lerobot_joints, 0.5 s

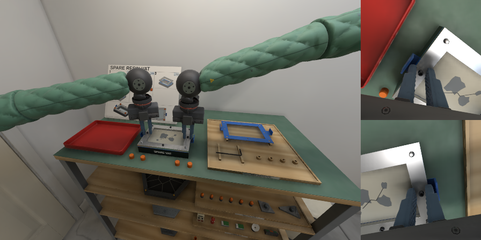R joints 131 38 -121 128 -66 70 93, 566 -95 52, -1 0 -100, -27 -96 0, 16. L joints 94 39 -80 121 99 -99 -92, 616 71 53, 0 0 -100, 8 -100 0, 16. Torso joints 456. Base. Camera 151 -12 379, 85 -11 -51, -13 -99 0
{"right_j1.pos": 131.1, "right_j2.pos": 37.8, "right_j3.pos": -120.5, "right_j4.pos": 128.1, "right_j5.pos": -65.6, "right_j6.pos": 69.7, "right_j7.pos": 92.9, "right_grip.pos": 14, "left_j1.pos": 94.2, "left_j2.pos": 39.1, "left_j3.pos": -80.2, "left_j4.pos": 121.2, "left_j5.pos": 98.9, "left_j6.pos": -98.9, "left_j7.pos": -92.3, "left_grip.pos": 14, "t1.pos": 455.9, "forward.pos": 0.0, "left.pos": 0.0, "turn_left.pos": 0.0}

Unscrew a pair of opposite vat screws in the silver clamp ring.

{"right_j1.pos": 138.1, "right_j2.pos": 34.1, "right_j3.pos": -128.4, "right_j4.pos": 128.3, "right_j5.pos": -61.6, "right_j6.pos": 63.0, "right_j7.pos": 145.3, "right_grip.pos": 0, "left_j1.pos": 92.0, "left_j2.pos": 38.9, "left_j3.pos": -77.7, "left_j4.pos": 121.5, "left_j5.pos": 97.8, "left_j6.pos": -100.5, "left_j7.pos": -147.6, "left_grip.pos": 0, "t1.pos": 455.8, "forward.pos": 0.0, "left.pos": 0.0, "turn_left.pos": 0.0}
